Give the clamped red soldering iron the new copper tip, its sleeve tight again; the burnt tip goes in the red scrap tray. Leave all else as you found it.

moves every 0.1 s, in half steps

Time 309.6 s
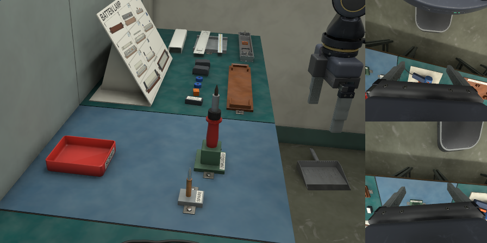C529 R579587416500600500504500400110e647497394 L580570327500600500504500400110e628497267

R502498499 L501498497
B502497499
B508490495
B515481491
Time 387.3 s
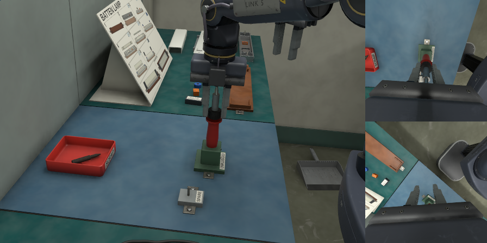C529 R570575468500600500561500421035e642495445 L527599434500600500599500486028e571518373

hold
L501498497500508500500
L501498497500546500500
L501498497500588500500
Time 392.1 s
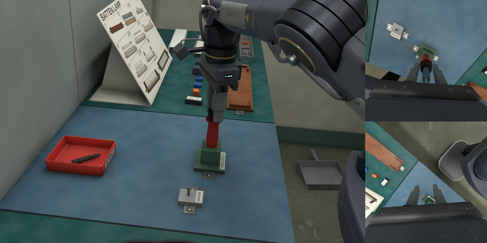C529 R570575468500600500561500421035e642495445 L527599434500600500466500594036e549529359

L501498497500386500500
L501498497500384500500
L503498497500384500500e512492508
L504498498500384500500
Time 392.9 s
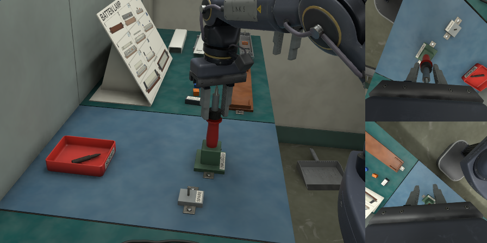C529 R570575468500600500561500421035e642496445 L527599434500600500411500455036e556523363

L502498499500384500500
L501498497500384500500
L501498497500386500500
L502498499500384500500
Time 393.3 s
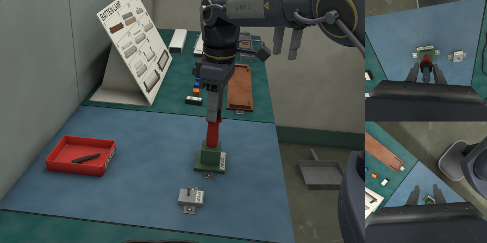C529 R570575468500600500561500421035e642496445 L527599434501600500475500403036e561521366

L501498497501384502500
L501498497501384502500
L503498497500386500500
L501498497500388500500
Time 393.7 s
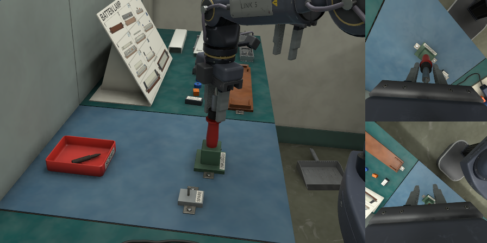C529 R570575468500600500561500421035e642496445 L527599434500600500556500417036e566519369

L502498499500386500500
L502498499500384500500
L501498497500390500464
L501498497501434502500
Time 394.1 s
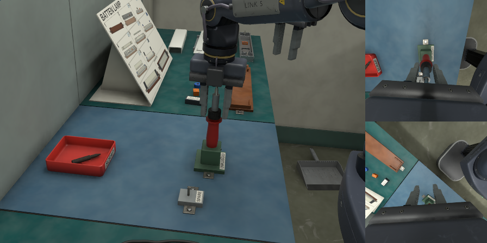C529 R570575468500600500561500421035e642496445 L527599434500600500598500481036e571519373

L503500497501476502500
L503498497500496500500
L501498497
hold
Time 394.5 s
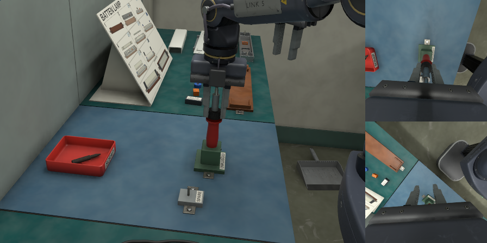C529 R570575468500600500561500421035e642496445 L527599434500600500599500486025e572519373

L504498498500508500500
L504498498500548500500e483502490
L504498498500590500500
L503498497500612500500
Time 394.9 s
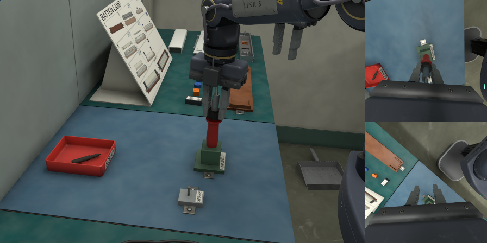C529 R569575468500600500561500421035e642496445 L527599434500600500589500455025e569519371

L501498497500616500500
L501498497500614500500
L502498499500614500500
L502498499500614500500
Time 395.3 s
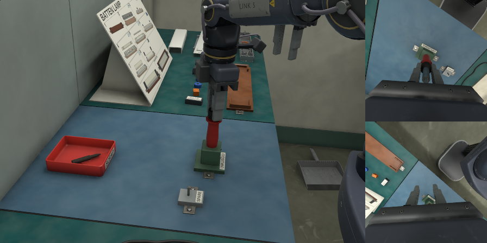C529 R570575468500600500561500421035e642496445 L527599434500600500515500401025e564520368

L502498499500618500500
L502498499500616500500
L502498499500616500500
L502498499500616500500
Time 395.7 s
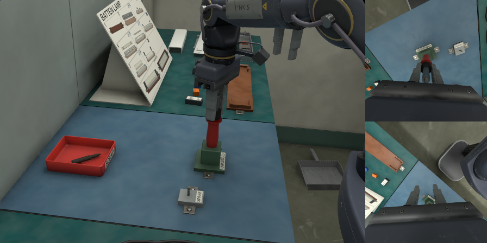C529 R570575468500600500561500421035e642496445 L527599434500600500444500417025e560521365

L502498499500614500500
L502498499500614500500
L502498499500616500500
L502498499500616500500
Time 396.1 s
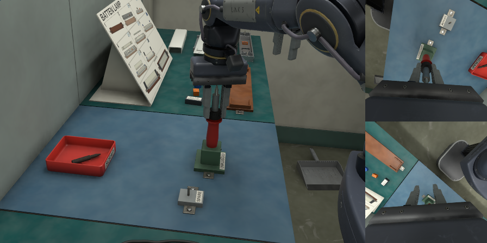C529 R570575468500600500561500421035e642496445 L527599434500600500401500486025e555524363

L502498499500618500500
L502498499500614500500e476518491
L504498498500614500500
L504498498500614500500
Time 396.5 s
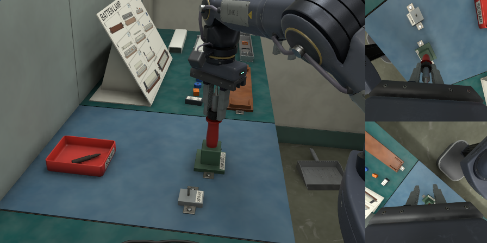C529 R570575468500600500561500421035e642495445 L527599434500600500432500573025e551527361

L504498498500616500500
L504498498500614500500
L504498498500614500500
L504498498500616500500
